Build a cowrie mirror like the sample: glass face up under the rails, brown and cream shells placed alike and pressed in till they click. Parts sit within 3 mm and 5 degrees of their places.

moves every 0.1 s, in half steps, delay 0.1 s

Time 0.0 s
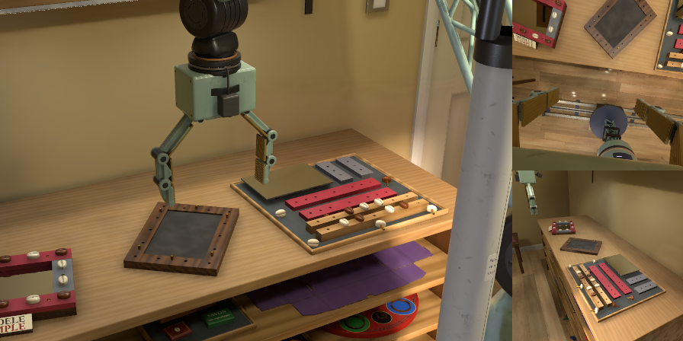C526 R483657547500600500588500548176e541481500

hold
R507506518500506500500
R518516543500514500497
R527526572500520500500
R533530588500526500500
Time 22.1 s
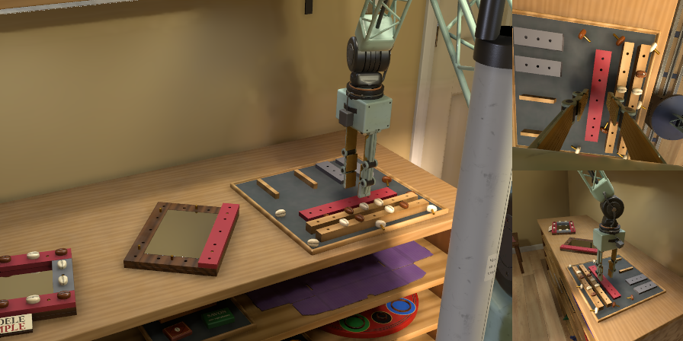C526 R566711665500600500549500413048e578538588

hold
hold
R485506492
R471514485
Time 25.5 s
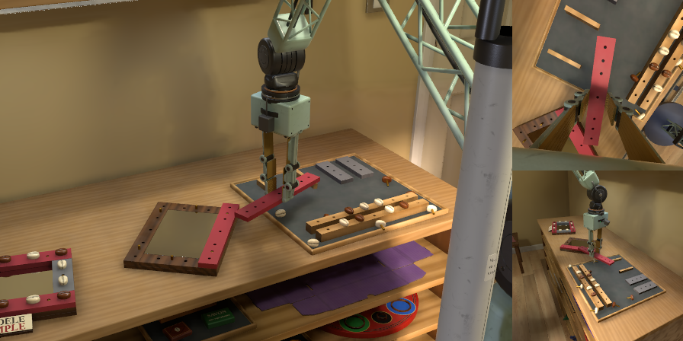C526 R510706648501600500578499438041e541535575

R396500470500480503500
R398498469500480503500
R396500470500478503500
R397498472500478503500
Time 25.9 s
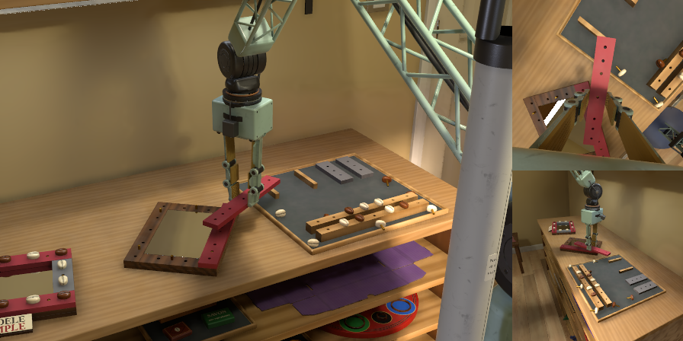C526 R488706641501600500587499450041e528537569

R396500470500478503500
R396500470500478503500
R396500470500478503500
R396500470500478503500
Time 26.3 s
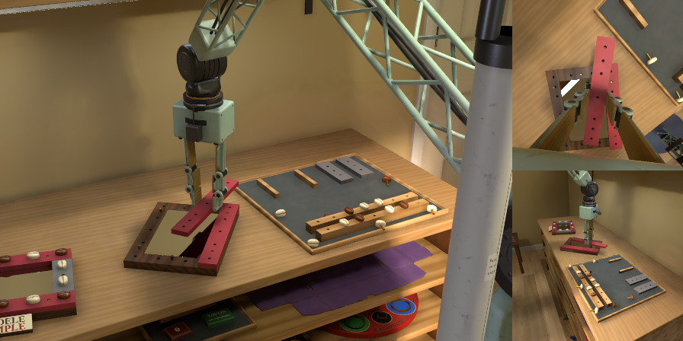C526 R467706634501600500594499465041e515541564

R397500472500480503500
R400502472500480503500
R410504474500482503500
R438512482501486504500
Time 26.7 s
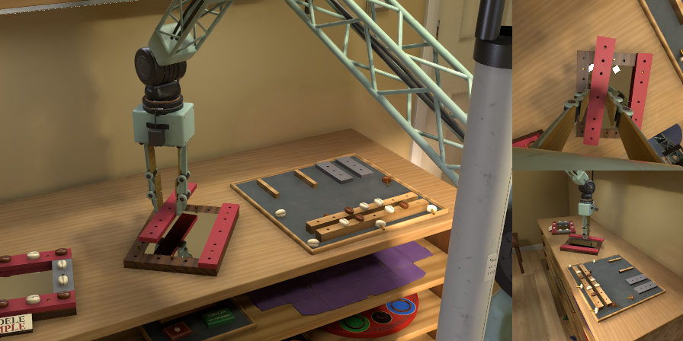C526 R445706628501600500598499480041e504548559

R468520490
R490518498
R500512500500500503500
R501506502
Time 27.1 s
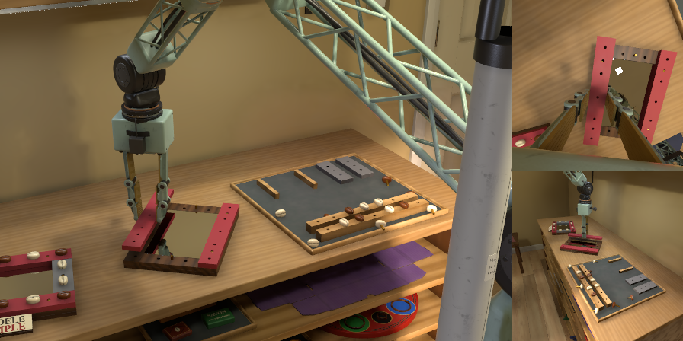C526 R439710626500600500599500484041e501550559

R500504500
hold
hold
hold
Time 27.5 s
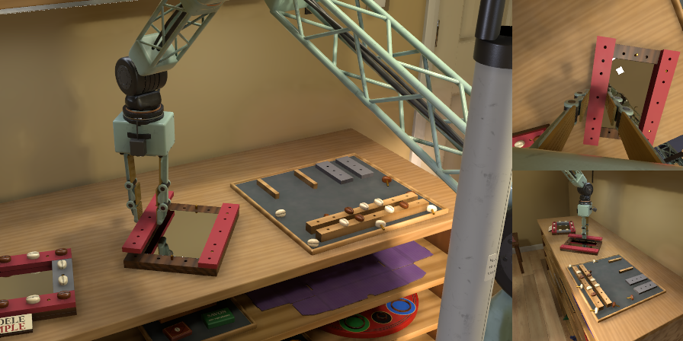C526 R439710626500600500599500485041e501551559

R502504499
R502510499
R500516500
R500518500
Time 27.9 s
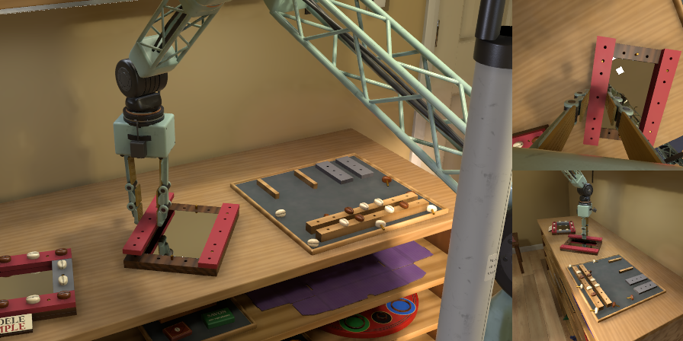C526 R439712626500600500599500484041e501552559

R498520501
R500518500
R498512501
hold
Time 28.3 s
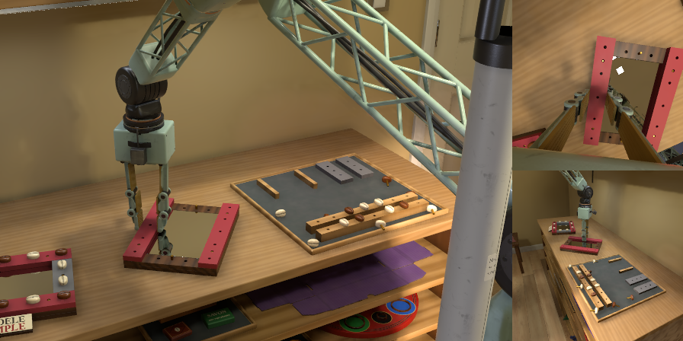C526 R439716626500600500599500484041e500554560

hold
R500502500500498500511
hold
R500502500500500500500
hold
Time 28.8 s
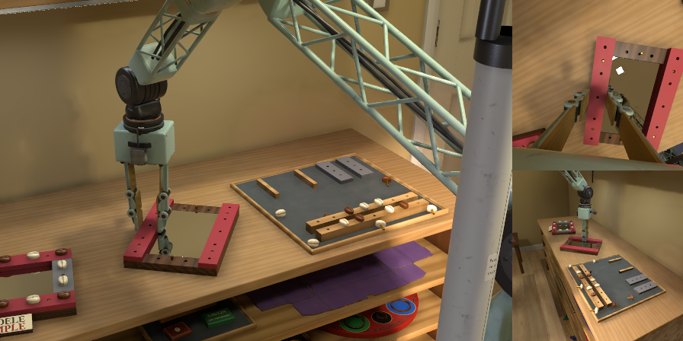C526 R439716626500600500599500485051e500555560

R500496500
R503478500
R507460505
R531458521500494500500
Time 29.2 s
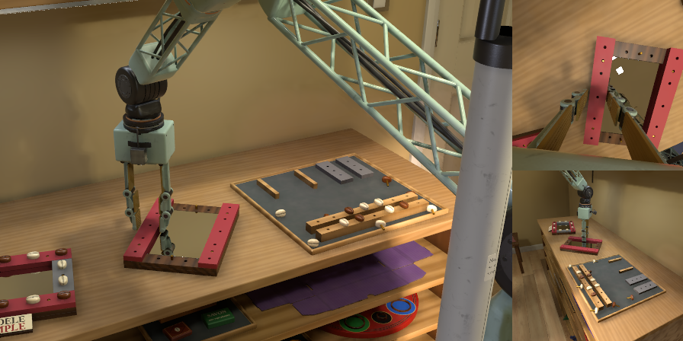C526 R439713626500600500599500485052e501552560

R559470542500490500500
R582488556500488500500
R590494563498486501500
R594500564499484498500
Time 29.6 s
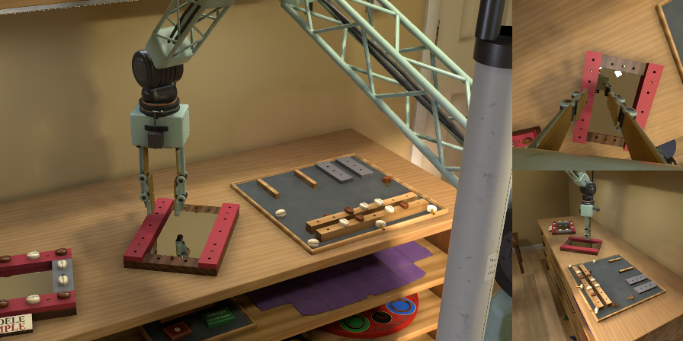C526 R452708635499600501600501492052e511548565

R595500566499484498500
R594500564502486499500
R595500566502486499500
R594500564502486499500
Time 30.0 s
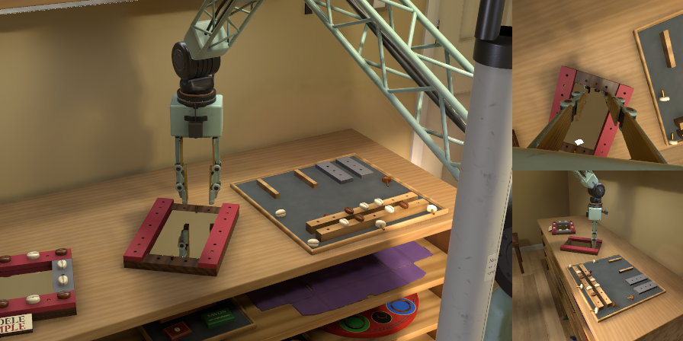C526 R471708649499600500600501504052e523548574

R593502566500484497500
R593500563500486497500
R593500566502486499500
R594500564502486499500
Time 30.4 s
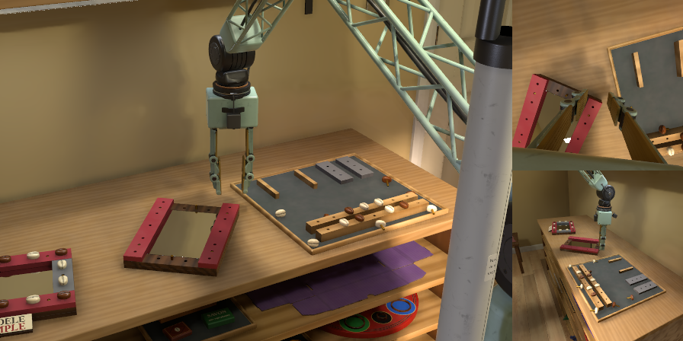C526 R491708663499600499599501515052e535550582

R593502566502484499497
R593502566503484497500
R594500564503486497500
R594498564502486499500
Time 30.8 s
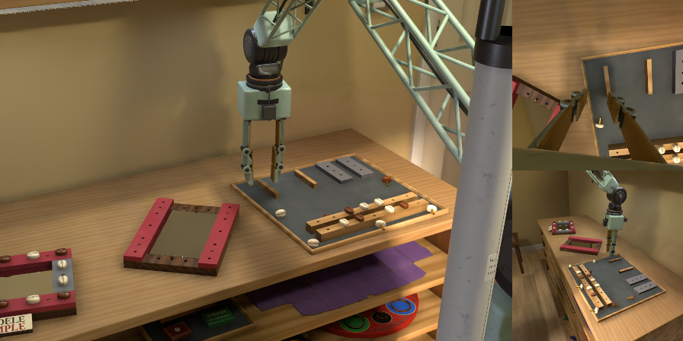C526 R510708677499600499597501526050e547555590

R593500566503486500500
R594502564502486499500
R594500564503486497500
R593502566503484497500
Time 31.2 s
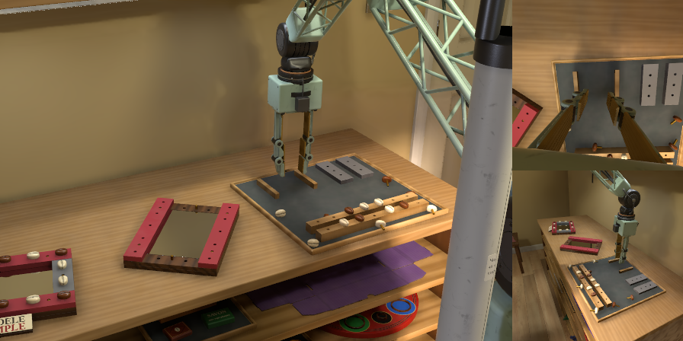C526 R530708691499600499593501536049e560561597

R591502564503484500500
R590502563503486500500
R586502558502488499500
R562506545503490497500
